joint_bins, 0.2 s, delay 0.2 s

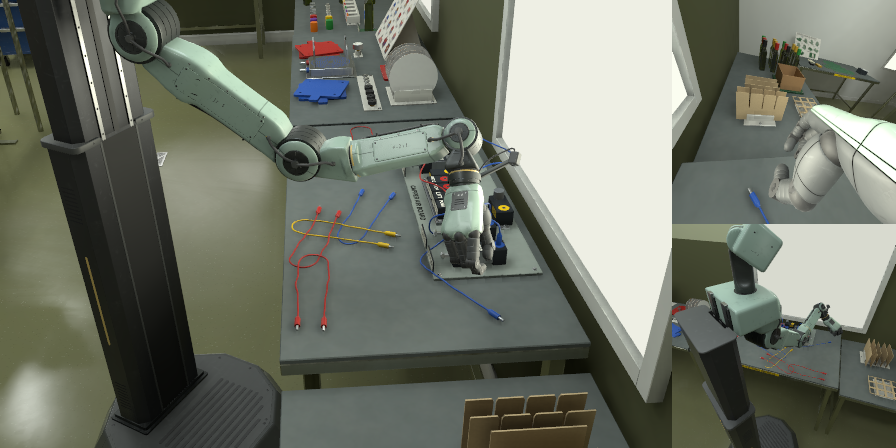R joints -17 45 60 -40 -95 103, 808 72 142, 33 2 -94, 5 -100 0, 13, tips 22 34 128, 23 79 130, 8 52 90, -13 48 80. Torso joints 660. Base. Camera 1114 -1026 906, -43 74 -51, 87 49 -4

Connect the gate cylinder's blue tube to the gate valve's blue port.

125 129 122 127 129 134 29 128 128 128 128 128 128 128 128 128 128 128 128 128 128 128 128
